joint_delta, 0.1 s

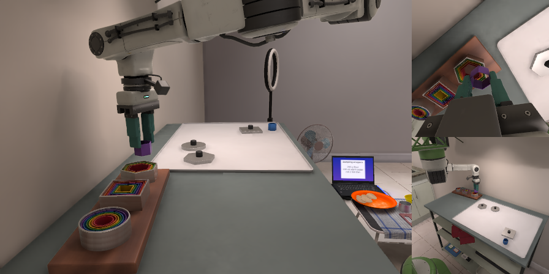R joints -69 82 96 84 -83 -83 -4, 802 209 112, 0 -1 -100, -21 -98 1, 38. Torso joints 434. Base. Camera 446 819 289, 29 -92 -25, -96 -29 -3

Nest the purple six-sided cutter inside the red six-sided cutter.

R487498508475503512545494 B500500500
